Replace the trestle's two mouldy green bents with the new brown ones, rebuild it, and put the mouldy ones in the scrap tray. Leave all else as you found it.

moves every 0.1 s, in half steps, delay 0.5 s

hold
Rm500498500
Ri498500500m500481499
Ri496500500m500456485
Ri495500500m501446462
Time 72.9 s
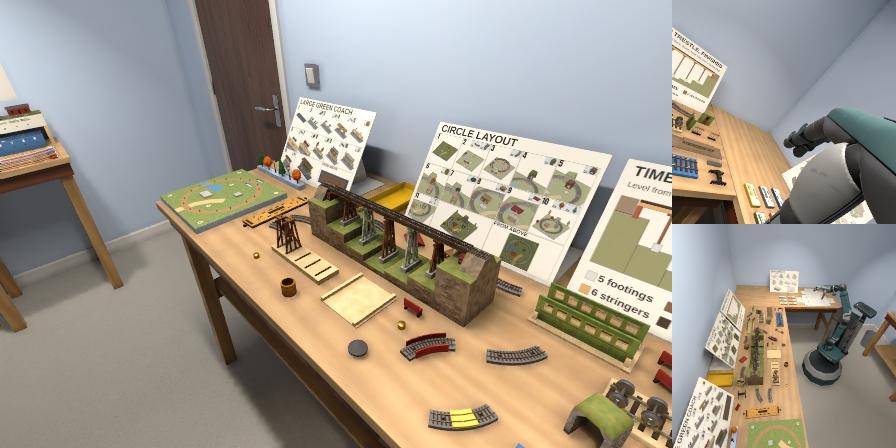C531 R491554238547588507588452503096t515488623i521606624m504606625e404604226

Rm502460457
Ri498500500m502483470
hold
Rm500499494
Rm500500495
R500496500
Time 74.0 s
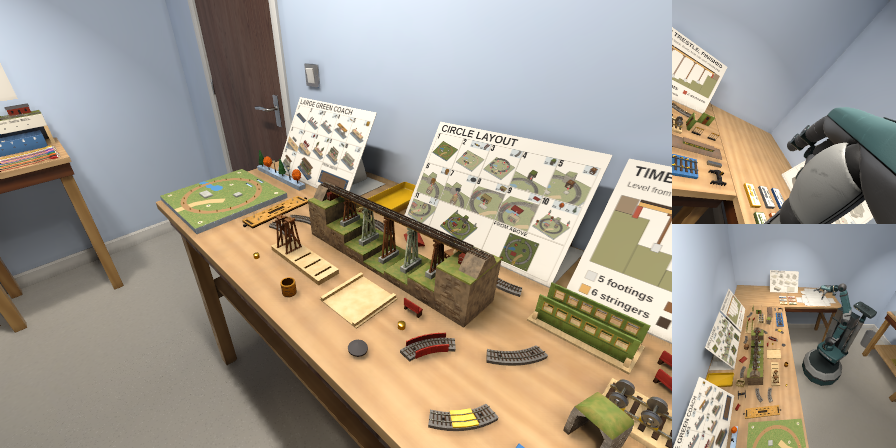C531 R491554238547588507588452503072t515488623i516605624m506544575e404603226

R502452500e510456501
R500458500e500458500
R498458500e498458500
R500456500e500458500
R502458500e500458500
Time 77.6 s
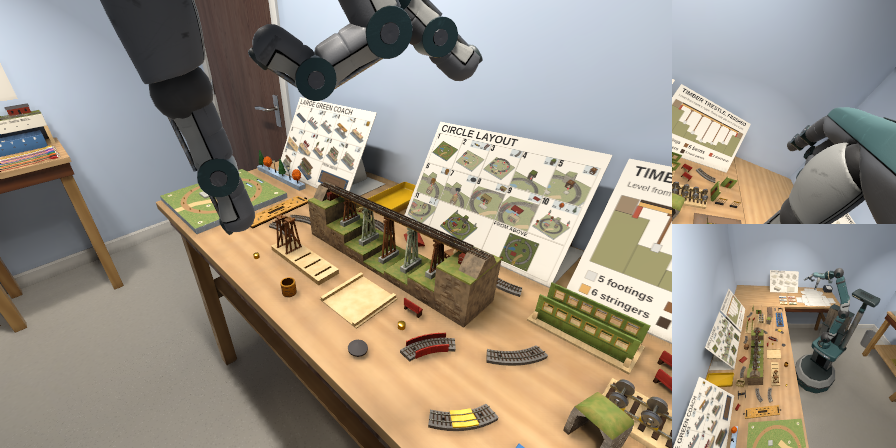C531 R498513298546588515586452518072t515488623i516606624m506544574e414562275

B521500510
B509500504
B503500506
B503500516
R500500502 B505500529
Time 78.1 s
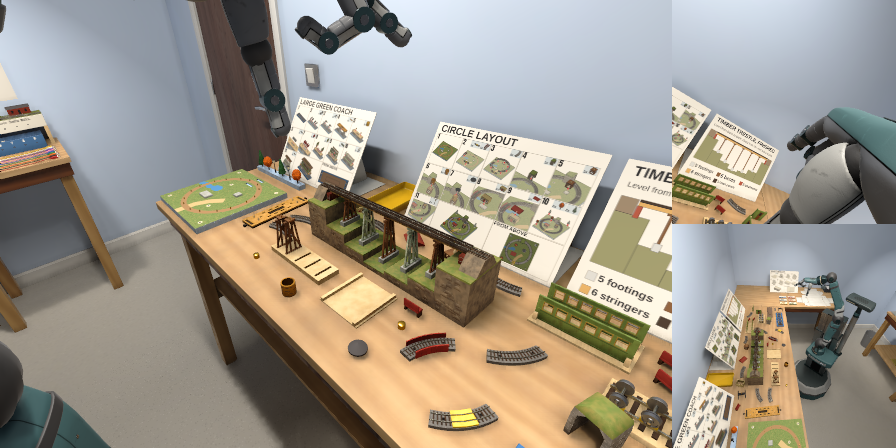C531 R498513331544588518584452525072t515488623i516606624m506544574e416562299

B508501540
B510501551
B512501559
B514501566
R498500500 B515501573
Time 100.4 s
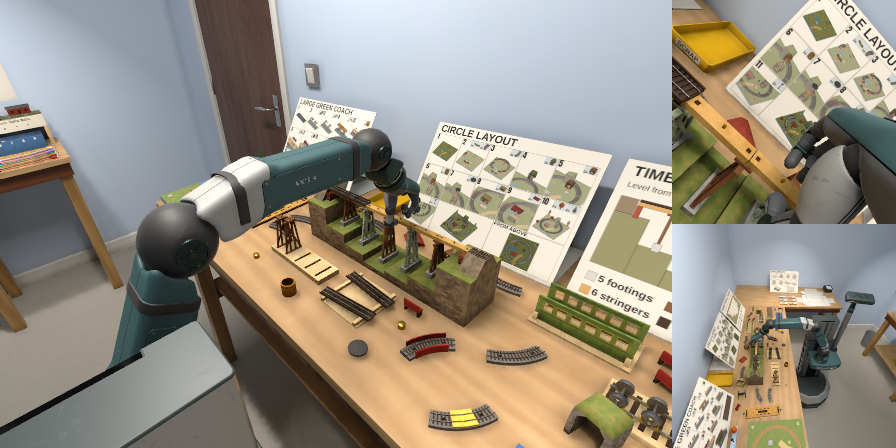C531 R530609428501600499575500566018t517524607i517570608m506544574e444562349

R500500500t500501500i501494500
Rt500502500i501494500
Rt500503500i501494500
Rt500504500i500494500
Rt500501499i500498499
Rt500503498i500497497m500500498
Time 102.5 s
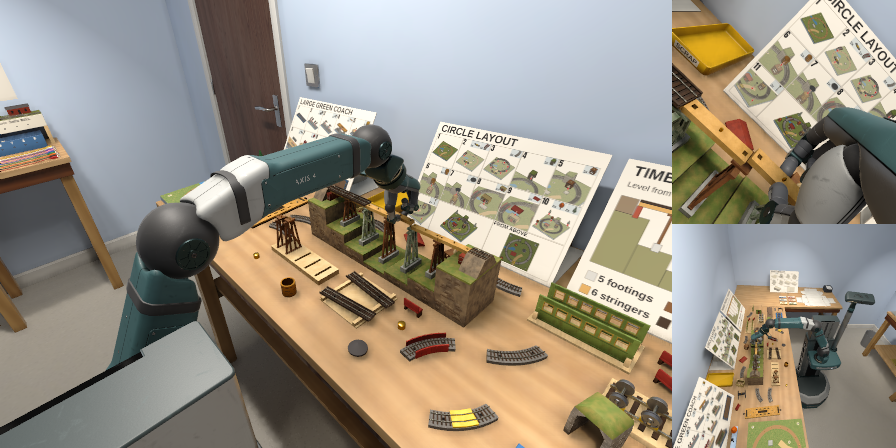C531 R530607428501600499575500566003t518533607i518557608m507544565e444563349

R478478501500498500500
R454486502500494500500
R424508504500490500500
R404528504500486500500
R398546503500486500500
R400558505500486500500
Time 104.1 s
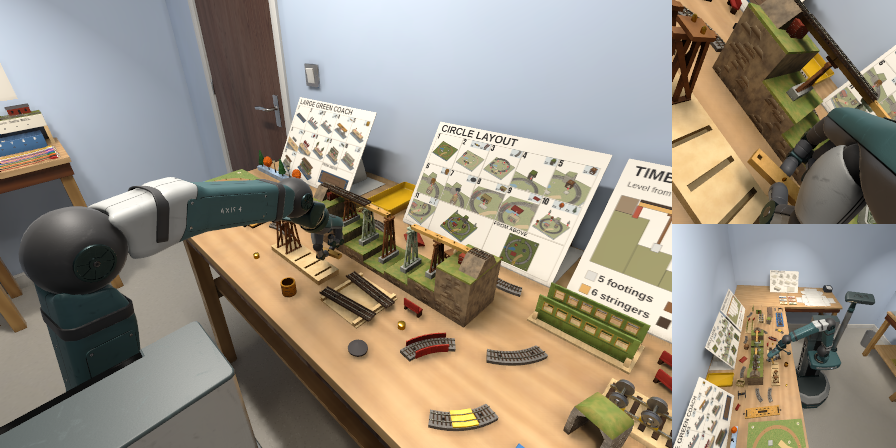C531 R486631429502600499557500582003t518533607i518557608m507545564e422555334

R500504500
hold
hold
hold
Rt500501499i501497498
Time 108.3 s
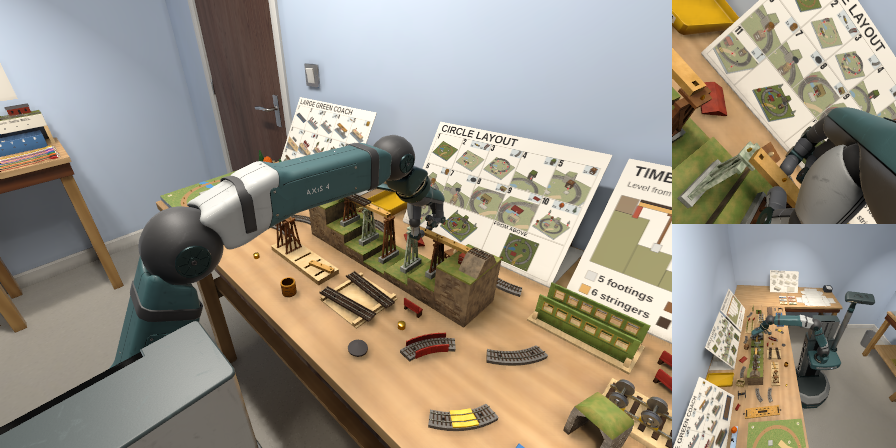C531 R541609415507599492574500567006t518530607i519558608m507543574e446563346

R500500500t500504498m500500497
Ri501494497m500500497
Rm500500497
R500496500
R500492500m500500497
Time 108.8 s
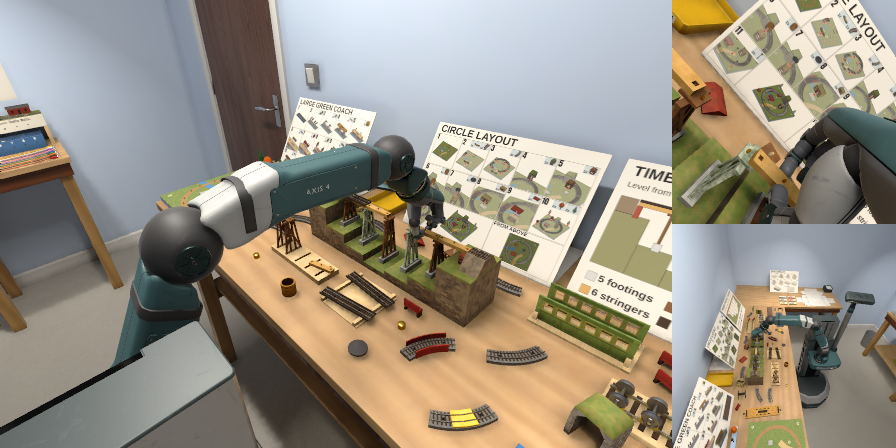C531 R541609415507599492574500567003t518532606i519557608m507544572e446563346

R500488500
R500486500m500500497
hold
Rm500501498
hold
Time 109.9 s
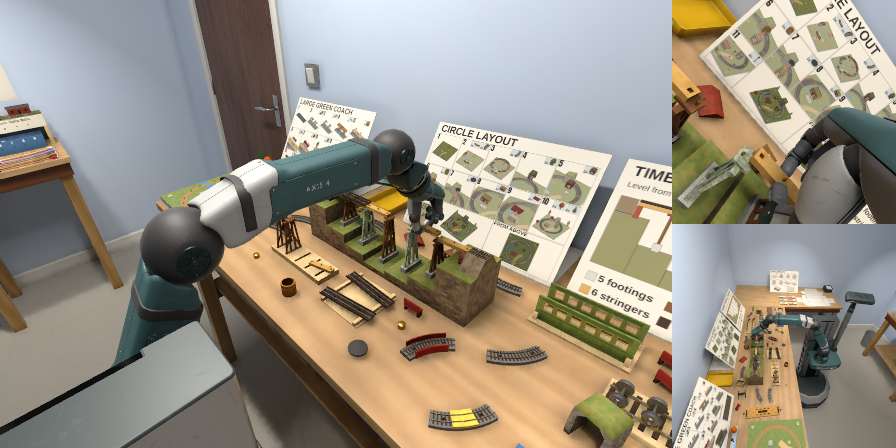C531 R542607415507599492574500567003t518533607i518557608m507545564e446563346

R410508540500484500500
R399522545500480500500
R397532546500480500500
R399538545500480502500
R399542545500480502500
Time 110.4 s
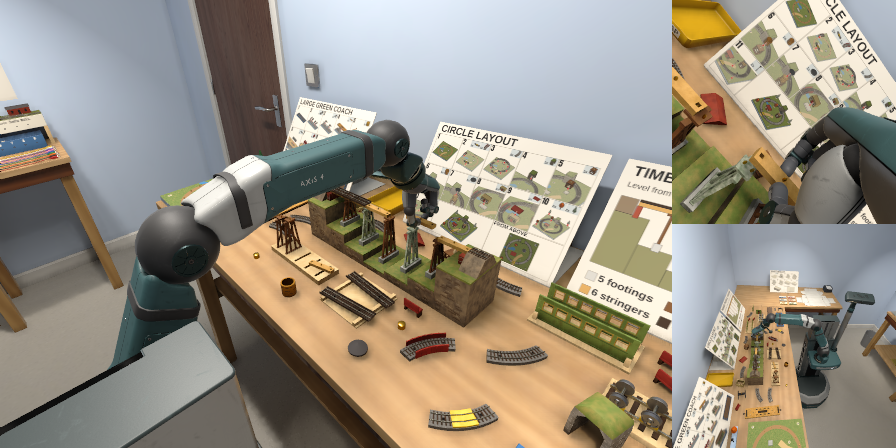C531 R536602417508599492571500570003t518533607i518557608m507545564e442561345

R401548545500480502500
R401550545500480502500
R401554545500478502500
R405558543500478500500
R408562540500480500500
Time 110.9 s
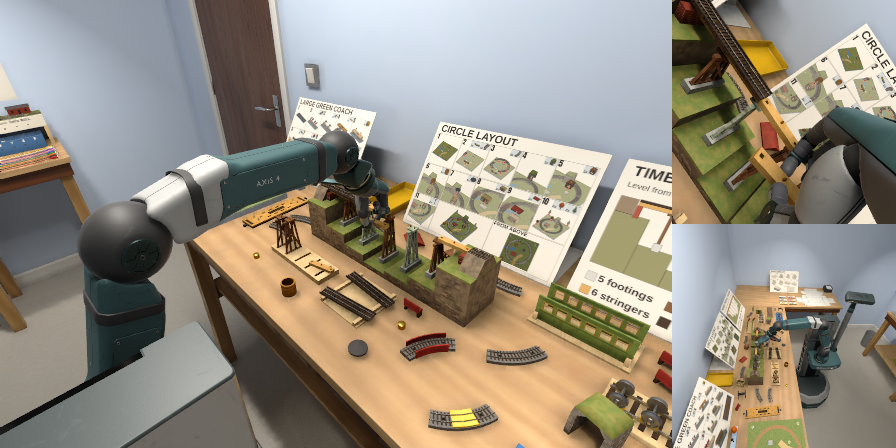C531 R510610427509599494558500581003t518533607i518557608m507545564e430557341

R416564537500482502500
R435558531500486502500
R454548522500490502500
R475536511
R489526506
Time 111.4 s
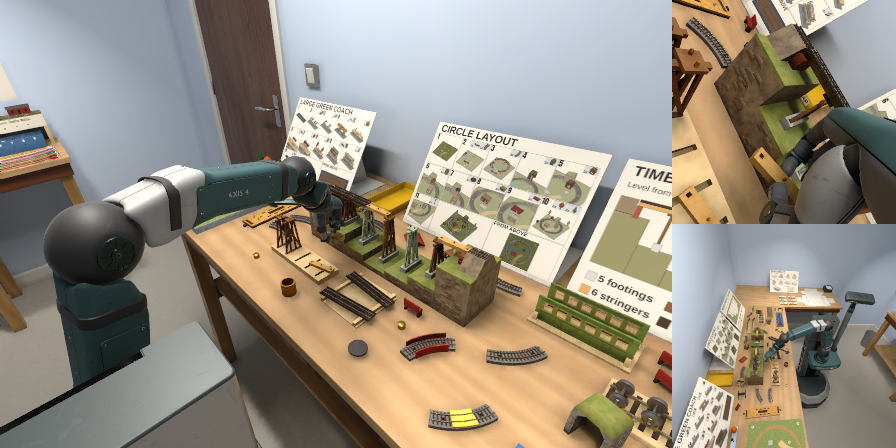C531 R486624438510599495541500591003t518533607i518557608m507545564e424556339

R496516502
R498510500
hold
hold
hold
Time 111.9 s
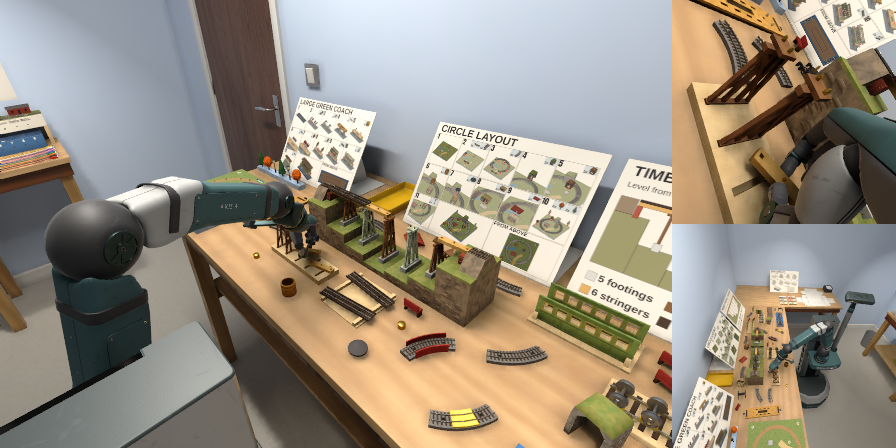C531 R474637443510599496533500594003t518533607i518557608m507545564e424556342

R500502500t500501499i501496498
Rt499500500i500499500
R500500500t500498500i500502500
R500496500t500496500i499505500
R500484500t499490499i498513499m500499503
R502472500t498483502i498520499m500499506
R511460494502504500500t498489501i498515499m500500506
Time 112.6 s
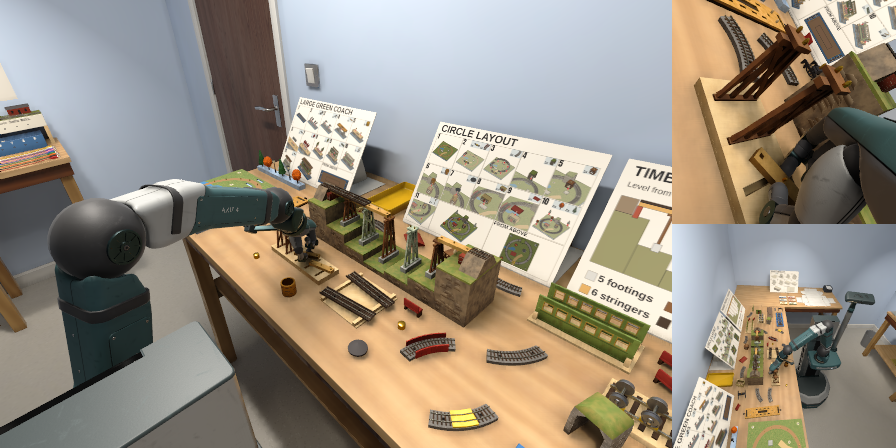C531 R473639443510599496533500594003t518533607i518557608m507545564e424556342

R527454488502510502500t499494500m500500506
R546444480501516504500m499500505
R563438474501520504500
R577436468502522504500
R582440463502524502500m500500501
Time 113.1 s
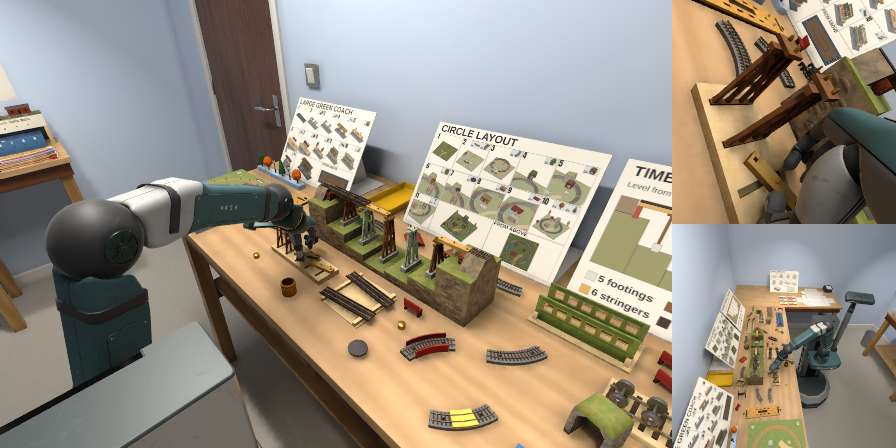C531 R474634443510599496533500594025t517519608i516574608m507544568e423556341

R588446462500522502500
R592452462500522502500
R594458462502524502500
R596462461502524502500
R600470461502524502500
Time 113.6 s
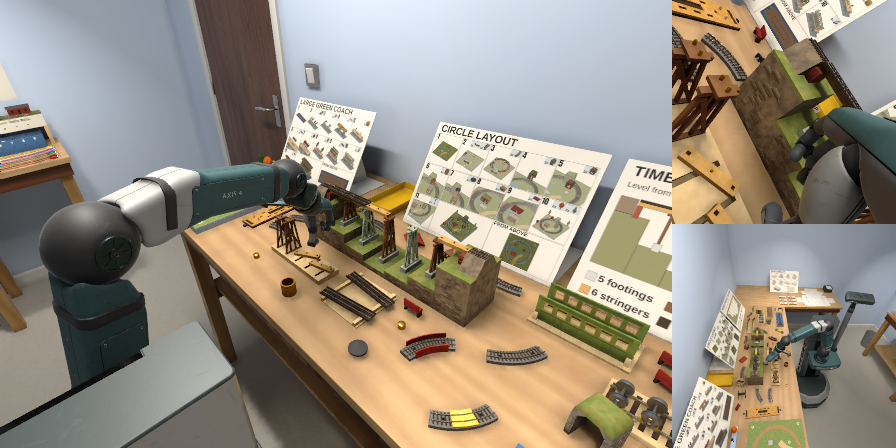C531 R490618436506600497550500586030t516516607i516579607m506544574e425556339

R602480463502522502500
R598494465502522502500
R593508468502520502500
R574520476502516502500
R551526485502510500500
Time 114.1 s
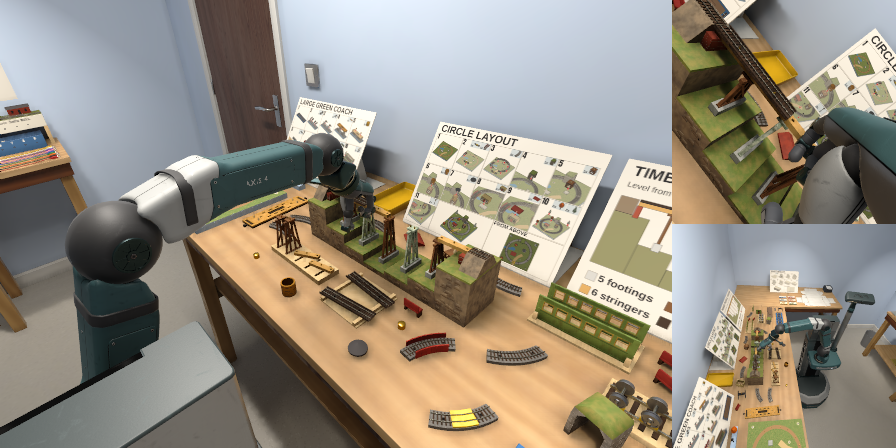C531 R511607428503600497566500575030t516516607i516579607m506544574e433558343

R525526493
R509524495
hold
hold
R500500500
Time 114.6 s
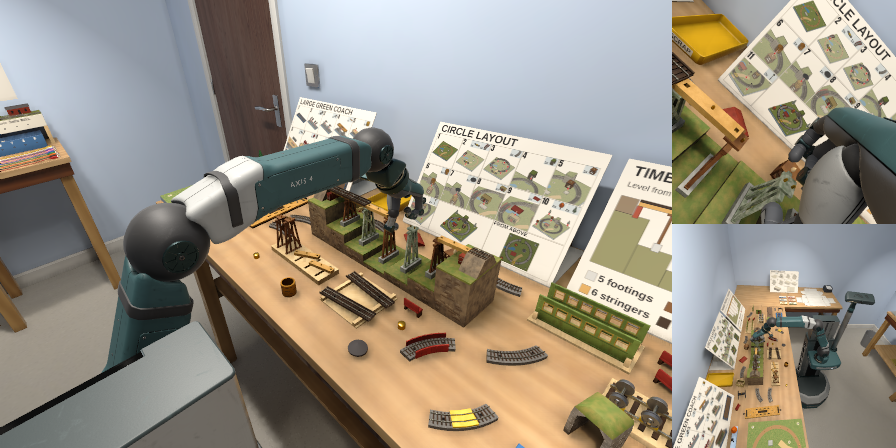C531 R533608422500600499578501563030t516516607i516579607m506544574e444562347

hold
Rt500504499i500495500
R498502500t501505499i501495500
R498504502498498498500i501495500
Rt501504500i501495500
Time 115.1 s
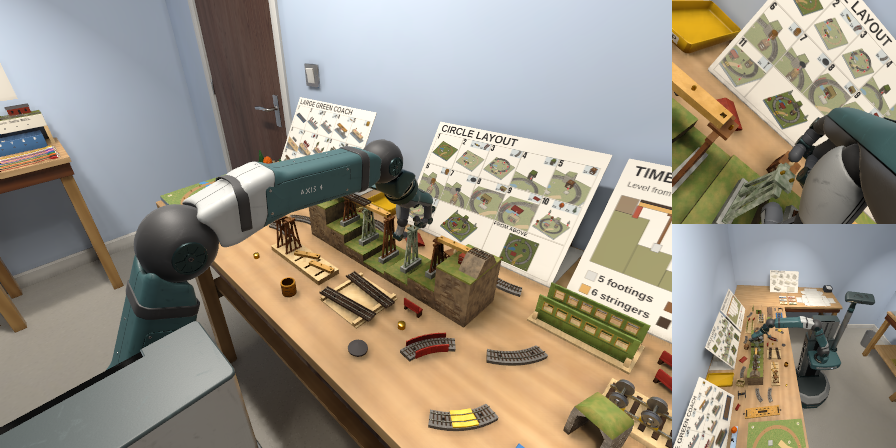C531 R536612421501600499579500562030t516516607i516579607m506544574e444562347

Ri500495500
R500500500500500500500t500502500i500495500
Ri501495500
Rt499498500i500499500
Rt499500499i500498499m500500498
Rt500504499i500497498m500500497
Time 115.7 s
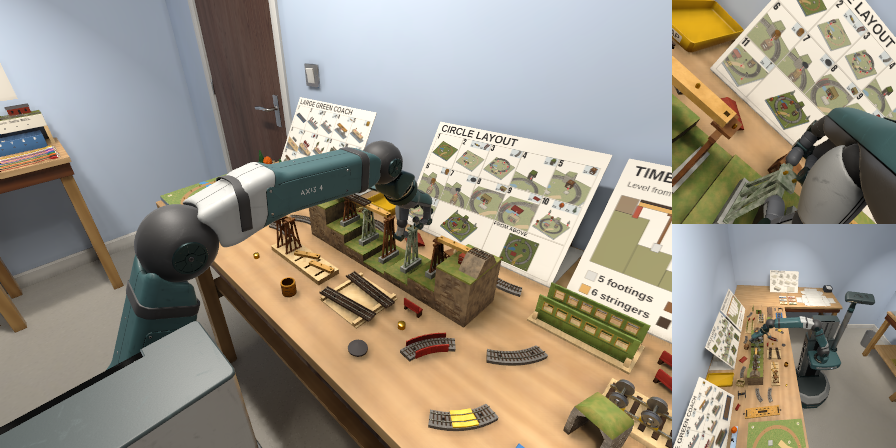C531 R536613421501600498578500563020t517522606i517571607m506544574e444562347

Rm500500497
Rt501506499i501495499m500500497
Ri501494499m500500497
Rm500500497
Rm500500497
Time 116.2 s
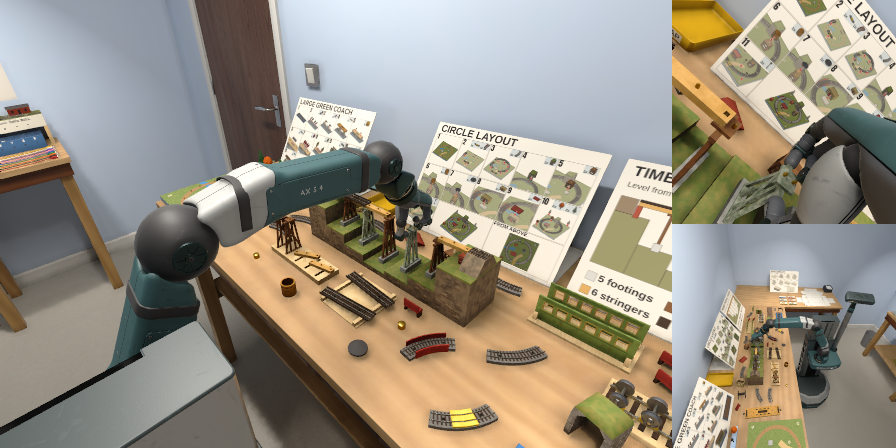C531 R536613421501600498578500563019t516522606i517568607m506544573e444562347

R500498500i501493498m500500497
R500492500
R500484500m500500497
R500476500
R500472500
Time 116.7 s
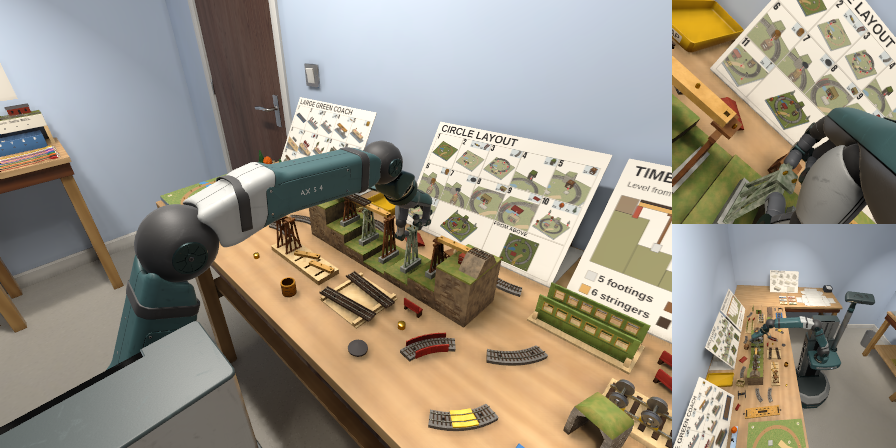C531 R536613421501600498578500563017t517524606i517568608m506544568e444562347

R500480500m500501498
hold
hold
hold
R500498500
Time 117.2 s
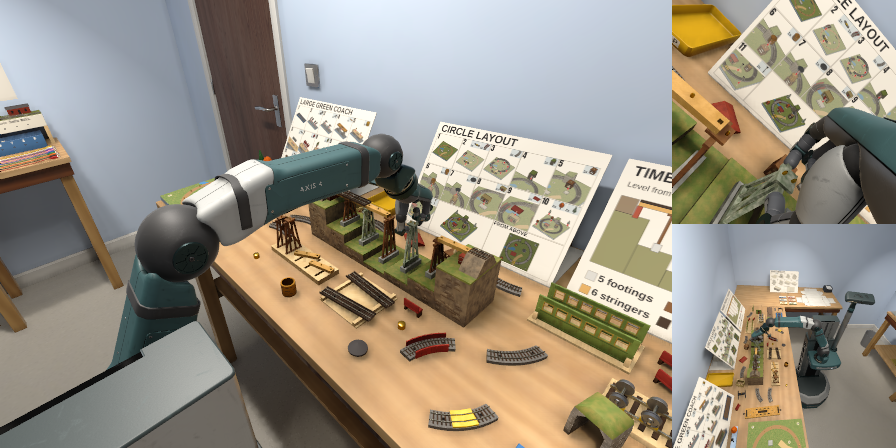C531 R536608421501600498578500563017t517524607i517568608m506544564e444562347

R500488500e500488500
R500474500e500472500
R500460498e500458500
R500452498e500456500
R500446500e500456500
R500448500e500458500
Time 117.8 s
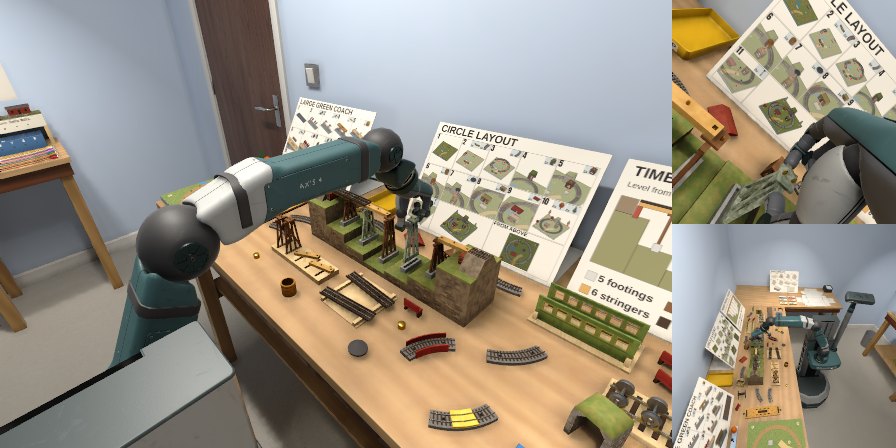C531 R536606421501600498578500563017t517524607i517568608m506545562e445562347

R500454500e500458500
R500456500e500458500
R500460500e500458500
R500460500e500458500
R500460500e500458500
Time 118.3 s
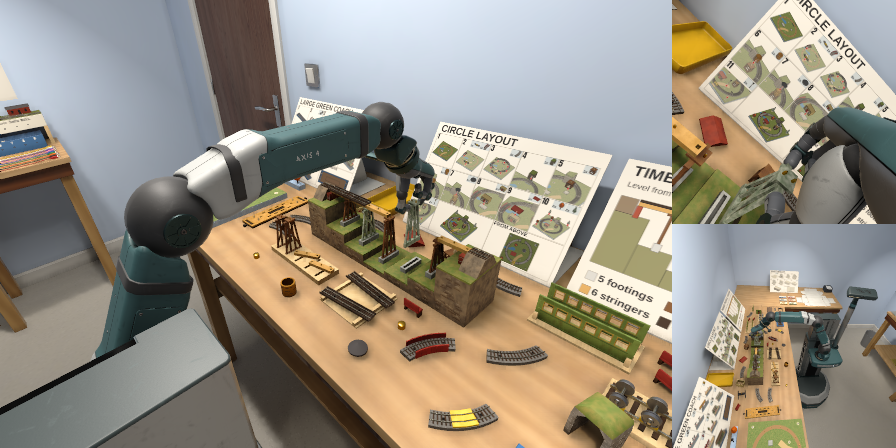C531 R536594421501600498578500563017t517524607i517568608m506545562e445551347

R500458500e500458500
R498458500e500458500
R500458500e500458500
R500460500e500458500
R500462500e500458500
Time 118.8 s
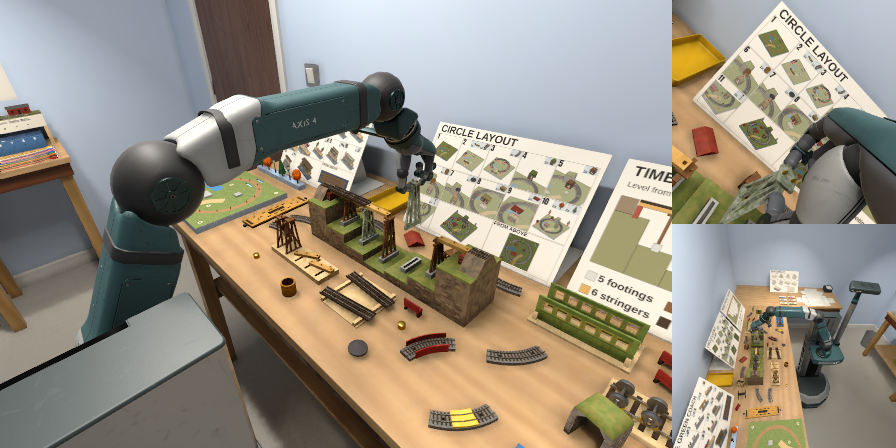C531 R536583421501600498578500563017t517524607i517568608m506545562e445539347

R500470500e498458500
R500482500e500470500
hold
hold
hold
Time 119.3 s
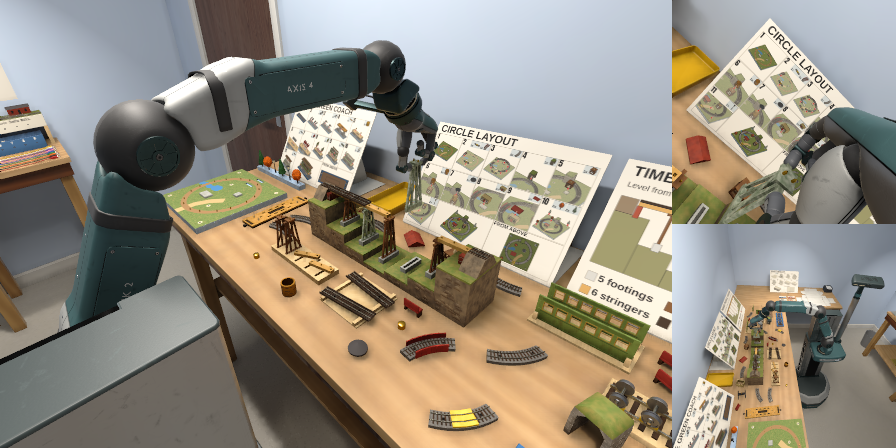C531 R536572421501600498578500563017t517524607i517568608m506545562e445528347

hold
hold
B502500500
B507500499
B514500498
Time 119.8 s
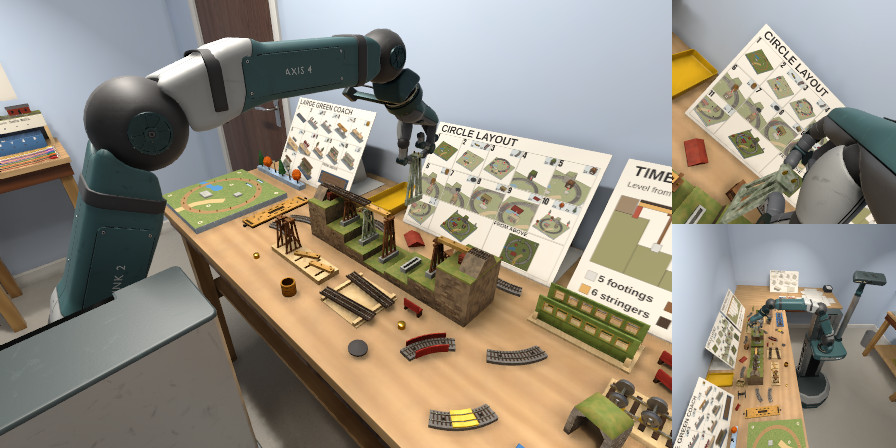C531 R536570421501600498578500563017t517524607i517568608m506545562e445525347

B523500497
B531500495
B538500494
B544500493
B550500492
B556499491
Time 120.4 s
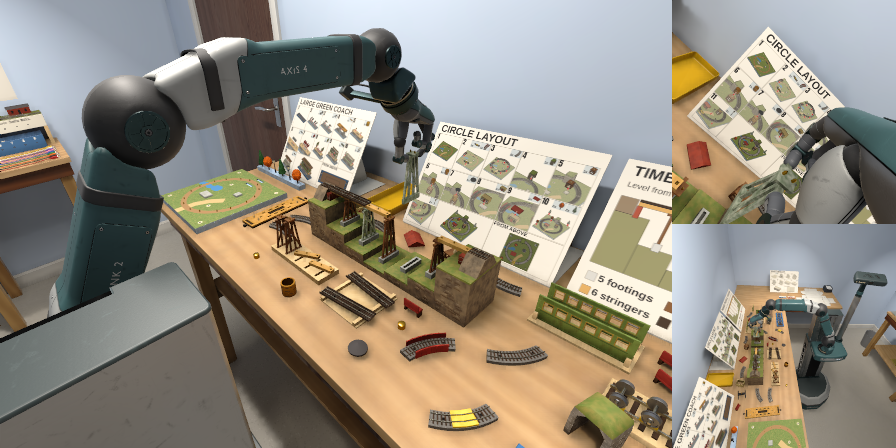C531 R532570426501600499578500562017t517524607i517568608m506545562e441525352

B562499491
B566499492
B569500492
B571499490
B573499489
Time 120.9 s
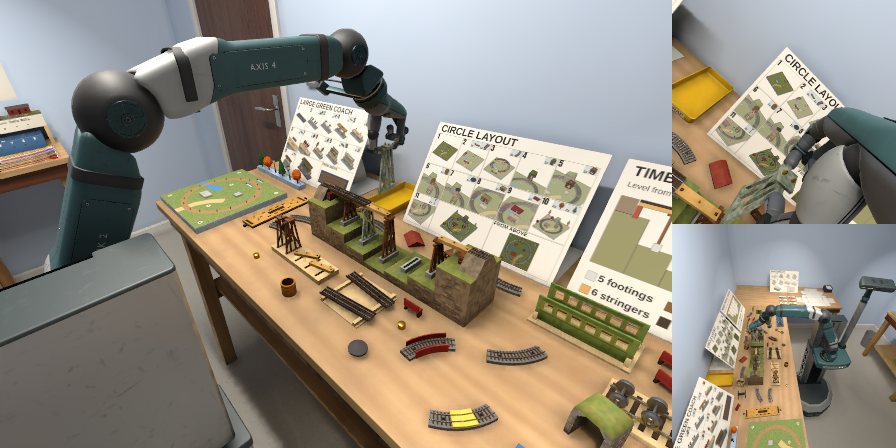C531 R519570443501600498580500560017t517524607i517568608m506545562e427525370

B574499489
B575499491
B573499490
B571499490
B568499490
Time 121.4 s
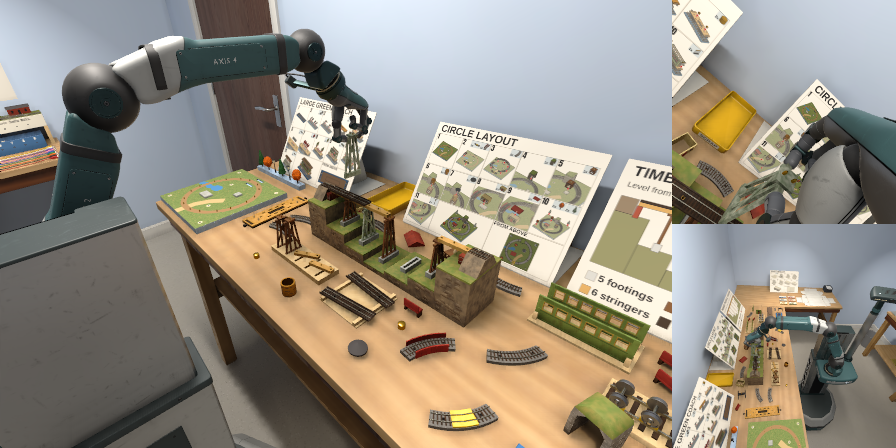C531 R502570465501600498582500557017t517524607i517568608m506545562e406525398

B565499491
B561500493
B555500493
B550500492
B544500492
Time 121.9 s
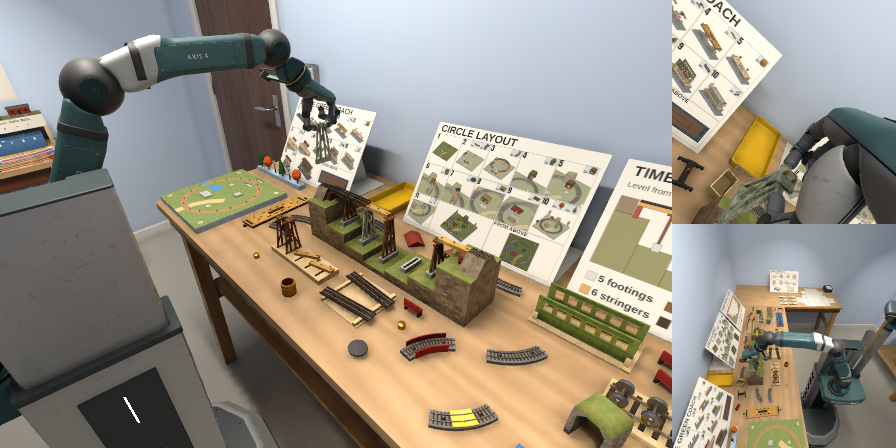C531 R484570492501600498584500554017t517524607i517568608m506545562e386525428

B537500495
B529500496
B522500496
B514500497
hold
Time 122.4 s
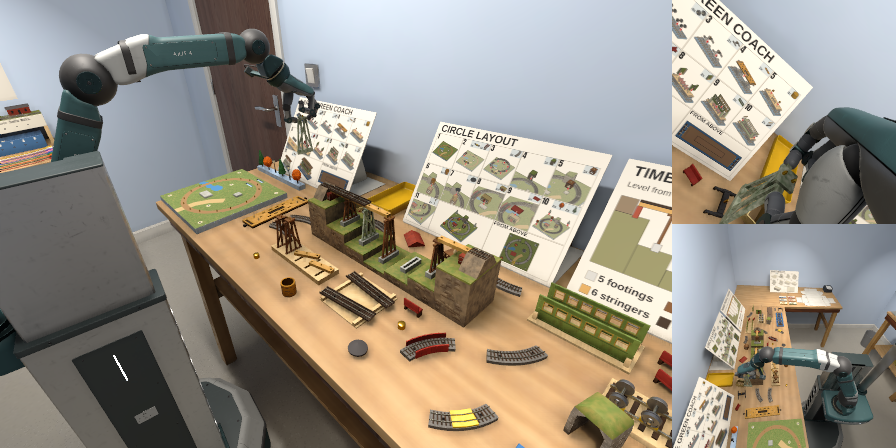C531 R471570513501600498586500552017t517524607i517568608m506545562e371525451

hold
hold
hold
hold
hold
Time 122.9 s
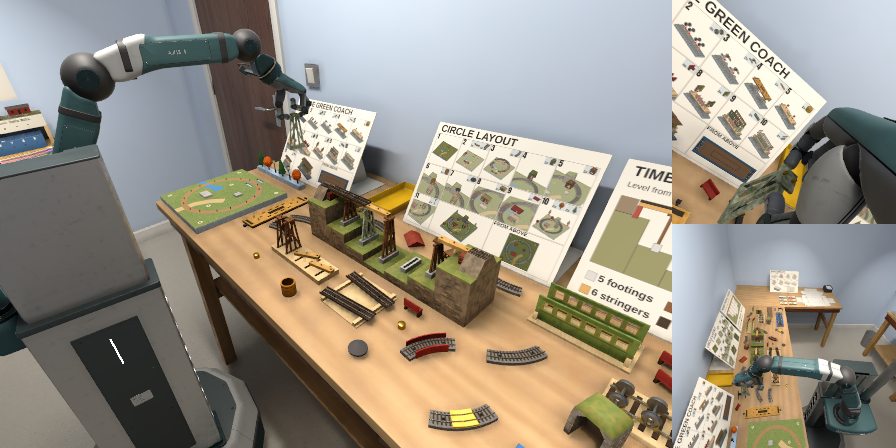C531 R466570520501600498586500551017t517524607i517568608m506545562e366525460

R512502500502506502500
R526506501506512503500
R546512500511520505500
R562516498515528506500
R572520497517532506500
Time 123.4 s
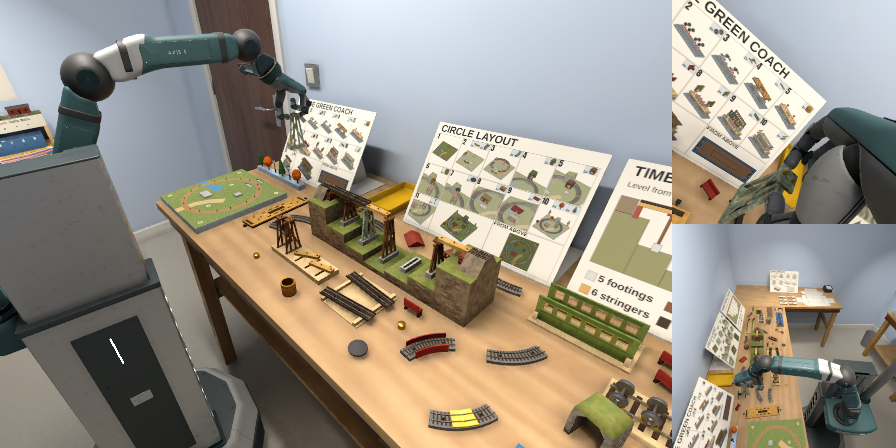C531 R467570520501600498586500551017t517524607i517568608m506545562e366525460

R578524494519532506500
R582526491521532503500
R582528491520532501500
R583532487520532501500
R583536485522532501500
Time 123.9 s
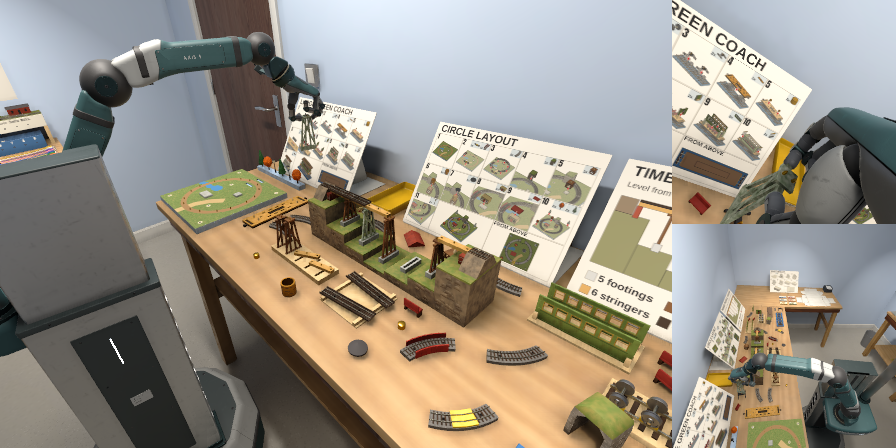C531 R479573520496600509594500533017t517524607i517568608m506545562e376531463

R585540483522532499500
R583544483524532497500
R583552483524530495500
R580556482526530495500
R578562480525530493500
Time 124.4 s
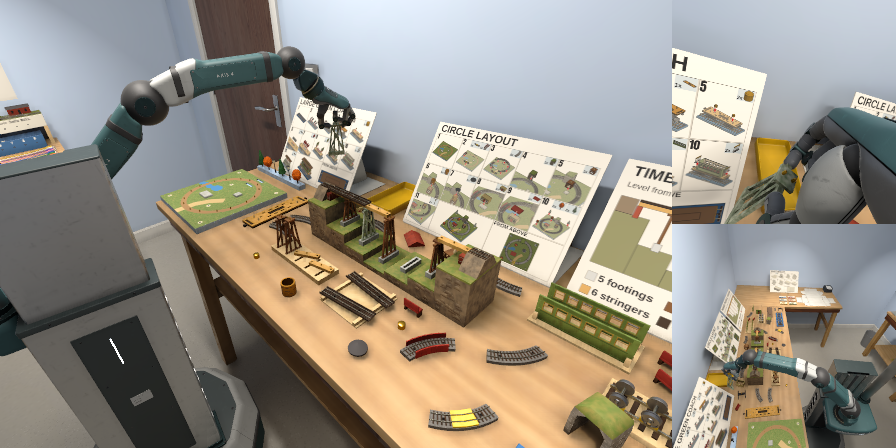C531 R501581519498596528600501504017t517524607i517568608m506545562e392544466

R576568478527528490500
R570572479525526491500
R560570480523522491500
R546558484519518490500
R531540488513512492500
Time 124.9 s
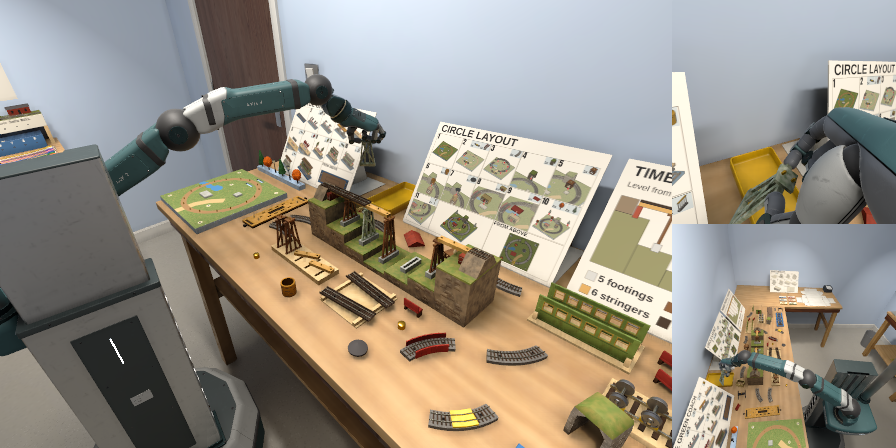C531 R524596515513586549597501474017t517524607i517568608m506545562e405561466

R513520494507506495500
R506508497
R500500498
hold
hold
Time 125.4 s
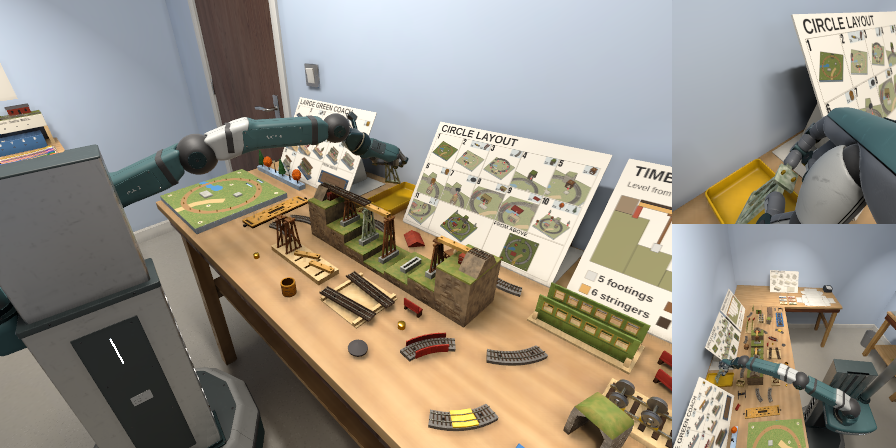C531 R537610512526577559591501459017t517524607i517568608m506545562e411574465

R499528494
R498552488500502500500
R499554490
R499538494
R494534487496498502500
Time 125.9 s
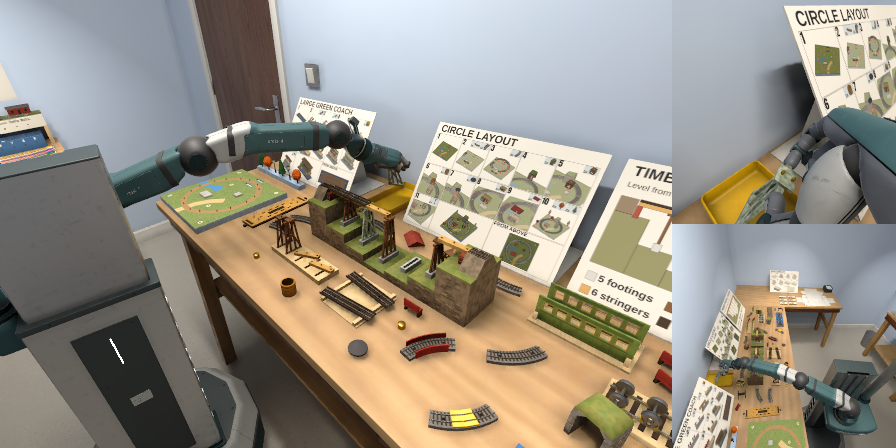C531 R537611512527575560591500459017t517524607i517568608m506545562e411574465

R489536475490498503500
R488534471491496505500
R488534473491496505500
R493536477489496506500
R495534480491496505500
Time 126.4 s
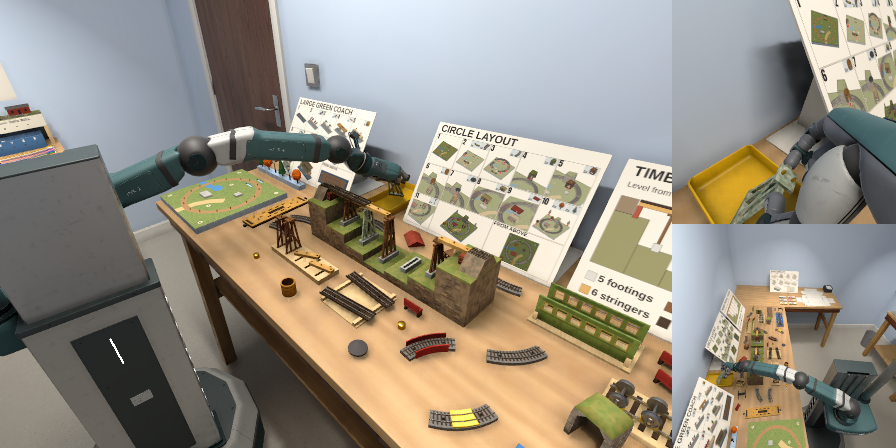C531 R537622510527576559591500458017t517524607i517568608m506545562e411573464

R498522488494496503500
Rt500504499i501493496
R498500498
R498500498500500500500
hold
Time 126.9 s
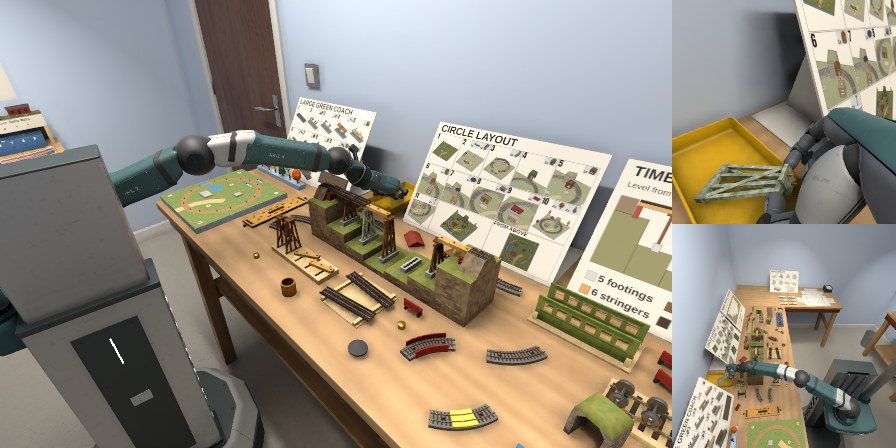C531 R535632503522582553592500461017t517524607i517568608m506545562e411573462

Rt500503499i501495499
Rt500501500i500498500
Rt500499500i500501500
R500498500t500496500i500503499
R500492500t499494501i499504499
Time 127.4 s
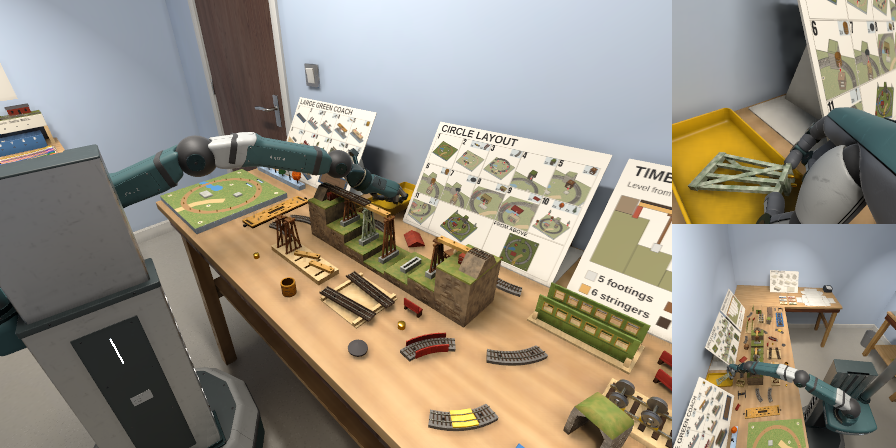C531 R534633502521583552593500462017t518524607i517568607m506545562e411573462

R500478500t497492501i499510500m500499505
R498466500t498495500i499508501m500499506
R482460502494494503500t499498499i499504500m500501507
R460458505487488506500i500501500m500500506
R433456509483482506500m500500505
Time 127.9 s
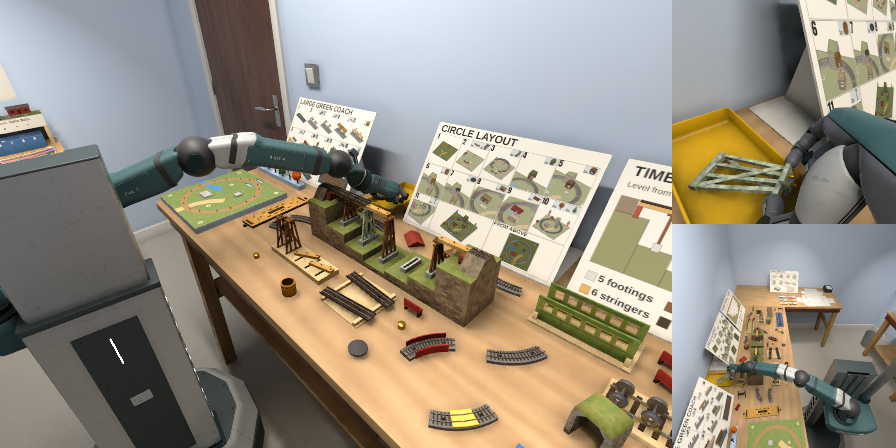C531 R534632502521583552593500462023t518520608i517571607m506545562e411573462

R411460512479478507500m500499504
R399466515479474507500
R397472515479472507500
R395478516478472505500
R393480518478470505500
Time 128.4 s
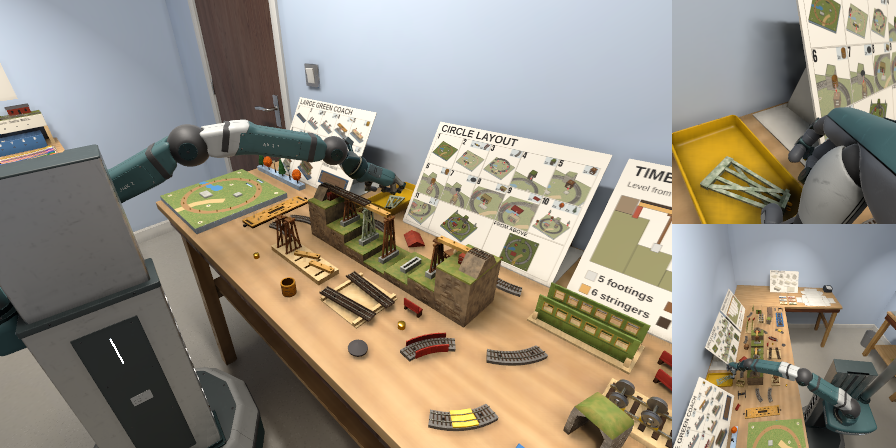C531 R524622503514588545596499471031t516515607i516578607m506544573e406561461

R391484518480470505500
R393486518480470503500
R391488518482468500500
R391490518482468500500
R391490518482468500500
